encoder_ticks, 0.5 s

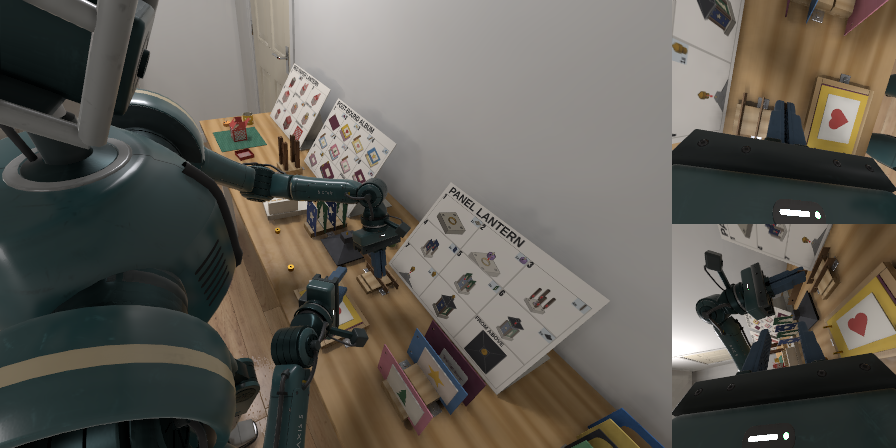R joints 8 29 -59 129 -11 -40 -68, 358 46 179, 67 69 -29, -5 -35 -94, 38. L joints 41 28 -45 90 -117 84 -42, 491 98 105, 5 -41 -91, -99 -13 0, 2. Torso joints 472. Base. Camera 164 -336 714, 31 69 -66, 93 -35 7
2142,2378,1380,3515,1924,1598,1273,38,2513,2366,1536,3072,722,3006,1572,2,472,0,0,2048

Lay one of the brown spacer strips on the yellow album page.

2130,2215,1342,3483,1807,1412,1244,38,2472,2398,1630,3140,786,3040,1726,0,473,0,0,2048
